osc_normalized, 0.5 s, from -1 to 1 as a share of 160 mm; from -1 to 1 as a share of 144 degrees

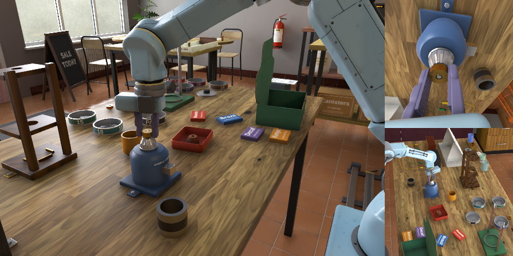R 576 104 134, 0 2 -100, -94 -35 -1, 25. Camera 181 581 401, 48 -79 -39, -86 -51 -1

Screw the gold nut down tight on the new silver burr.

[0.011, 0.076, -0.004, 0.000, 0.003, -0.399, 0.52]
